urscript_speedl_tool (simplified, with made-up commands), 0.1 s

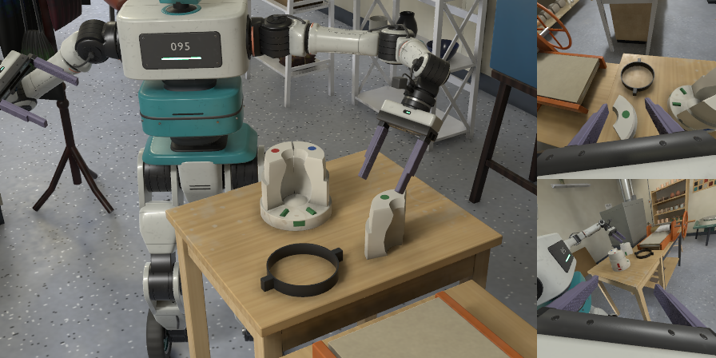R -536 738 1698, 89 34 -30, -43 41 -81, 128. L 211 830 1424, -45 77 -46, -73 -1 68, 84. Base. Camera 998, -2 50 87, 100 4 0

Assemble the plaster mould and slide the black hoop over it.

right: speedl(in_tool([0.000, 0.000, 0.000, 0.00, 0.00, 0.00]), a=5)
right: rq_move(0)
left: speedl(in_tool([-0.012, -0.031, -0.006, -0.04, 0.03, 0.02]), a=5)
left: rq_move(88)
set_base([0.000, 0.000, 0.00])
